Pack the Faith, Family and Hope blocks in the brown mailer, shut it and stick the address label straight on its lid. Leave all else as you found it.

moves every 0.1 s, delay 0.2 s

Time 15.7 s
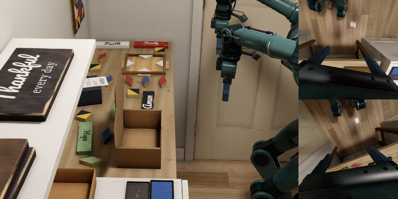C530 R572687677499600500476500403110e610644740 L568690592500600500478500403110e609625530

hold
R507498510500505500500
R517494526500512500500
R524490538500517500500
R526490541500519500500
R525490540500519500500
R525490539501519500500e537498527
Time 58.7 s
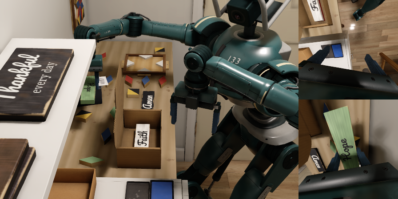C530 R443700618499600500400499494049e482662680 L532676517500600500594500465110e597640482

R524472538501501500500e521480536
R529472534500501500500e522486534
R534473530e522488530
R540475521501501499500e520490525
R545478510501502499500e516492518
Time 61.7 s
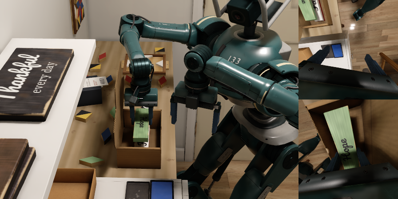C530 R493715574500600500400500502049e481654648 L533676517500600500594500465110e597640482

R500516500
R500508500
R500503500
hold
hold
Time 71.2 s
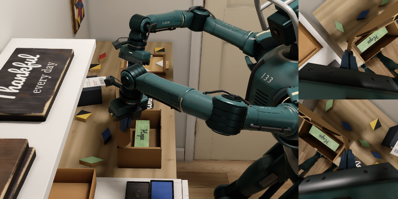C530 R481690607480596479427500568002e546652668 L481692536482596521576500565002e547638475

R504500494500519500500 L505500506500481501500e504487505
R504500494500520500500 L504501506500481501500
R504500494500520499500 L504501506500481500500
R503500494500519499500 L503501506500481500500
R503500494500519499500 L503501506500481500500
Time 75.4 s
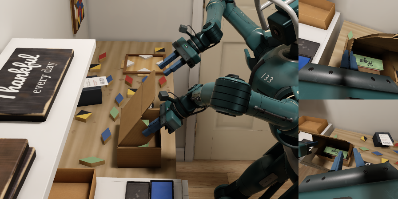C530 R511673602421554472456481588032e571642690 L496702545423564499497498600002e549628481

R500485491506483505500
R498488489506483505500
R496491488506482505500
R496494487506482505500e499499499
R495496486506483505500e496497497
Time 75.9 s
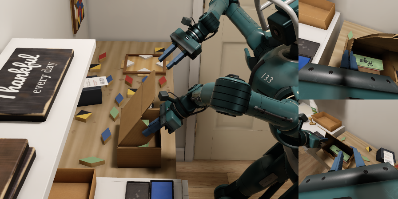C530 R511665597429551451431466564032e576644693 L496702545423564499497498600002e550628481

R493498486506483505500e493498496
R492501485506482505500
R492503485506482505500
R492505484506482505500
R491506484506482506500
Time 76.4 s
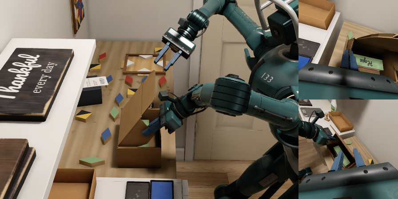C530 R508664590441551437420454538032e573643691 L496702545423564499497498600002e549628481

R491509484506483506500
R491511483506483505500
R491513481505487504500
R491513482503492503500
R495508488
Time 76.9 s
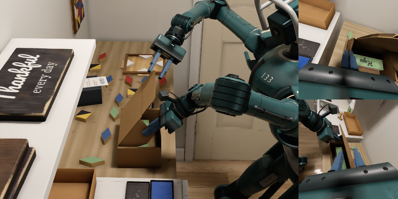C530 R503669581458554427417444507032e564646686 L496702545423564499497498600002e549628481

R498503496500499500500
hold
hold
R502501500500499502468
R503502500500499503500
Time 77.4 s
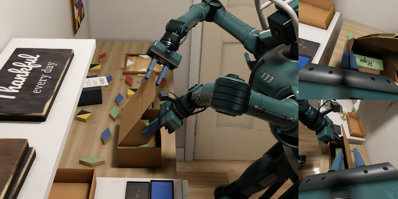C530 R501672577460555426418443502032e559647683 L496702545423564499497498600002e549628481

R502502501
R501500501500500501500
R500500500
hold
R499499500
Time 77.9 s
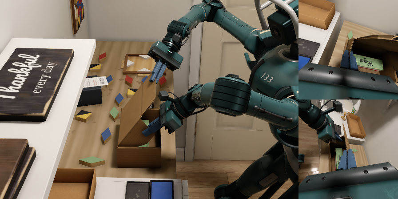C530 R502672577460554426420440500003e560648683 L496702545423564500498498600002e549628481

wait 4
R498499500
hold
hold
R498499501
hold
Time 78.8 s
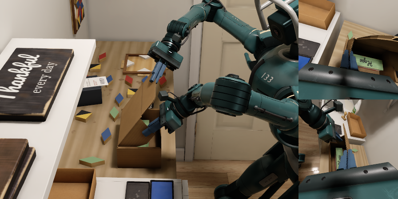C530 R502672577460554426419441500002e560648683 L496702545423564499497498600002e550628481

L500502500501500500540
L500502500501500500540
L500500500500500500540
L500499500500500500540
L499499500500500500540
L499500500500500500540
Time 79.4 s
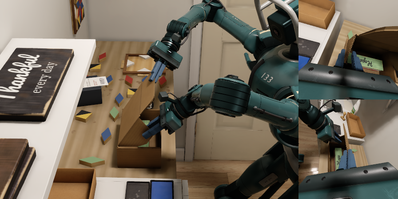C530 R502672577459553426420440501002e560648684 L496702544423564500497497600025e549629481

L500500500500500500540
L500500500500500500538
hold
hold
hold
